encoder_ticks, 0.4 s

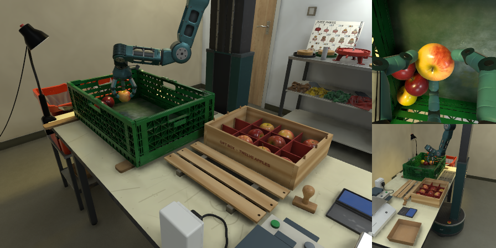R joints 31 12 87 -47 -91 -98, 359 -282 119, -3 -13 -99, 44 89 -13, 59, tips 0 -37 152, 34 20 152, -32 19 152. Torso joints 765. Base. Camera 893 797 532, -59 -67 -45, -75 67 0
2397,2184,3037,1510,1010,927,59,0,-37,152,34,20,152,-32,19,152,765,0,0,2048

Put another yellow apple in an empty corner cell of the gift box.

2207,2158,3105,1559,993,807,45,0,-22,148,13,8,145,-11,7,144,765,0,0,2048
